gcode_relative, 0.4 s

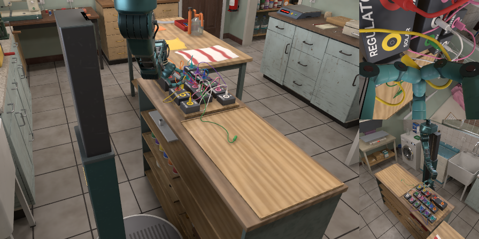R 426 380 1013, 68 -30 -67, 62 -27 74, 0, tips 0 -6 133, 9 5 137, -8 5 137. Base. Camera -186 -933 1717, 35 76 -54, 91 -40 1

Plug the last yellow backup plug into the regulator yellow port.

G91 G1 X-2.9 Y6.0 Z-23.7 A-0.6 B-3.0 C0.0 S0.0
M100 (index) -0.5 -0.3 -1.2
